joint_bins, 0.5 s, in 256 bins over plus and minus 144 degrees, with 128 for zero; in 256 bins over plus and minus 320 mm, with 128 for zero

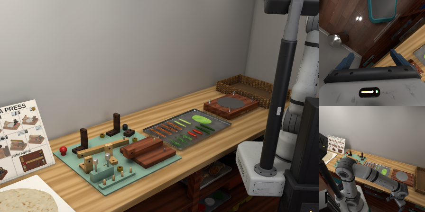R joints 32 -2 122 0 60 -33, 366 -195 292, 0 0 -100, 0 100 0, 110. Torso joints 560. Base. Camera -1272 600 890, 92 -2 -40, 0 -100 4

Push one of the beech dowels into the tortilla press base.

127 128 128 128 128 128 255 128 145 132 143
